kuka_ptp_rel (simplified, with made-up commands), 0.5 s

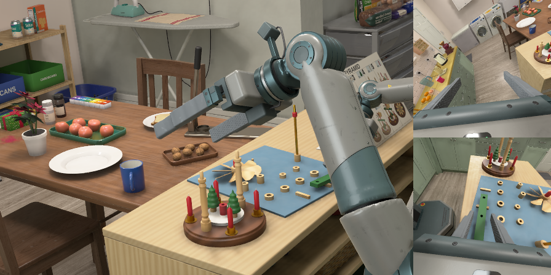R joints 14 66 -26 100 -69 60 -69, 524 -357 51, 21 73 -66, 96 -28 -1, 51. L joints -9 74 64 129 -98 91 0, 460 553 491, 86 1 -52, -21 -91 -36, 128. Torso joints 746. Base. Camera -105 1473 876, 47 -81 -35, -88 -47 -9

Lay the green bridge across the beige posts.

R: PTP_REL {A1 0.33, A2 -1.59, A3 -1.12, A4 0.06, A5 -2.19, A6 -1.23, A7 0.89}
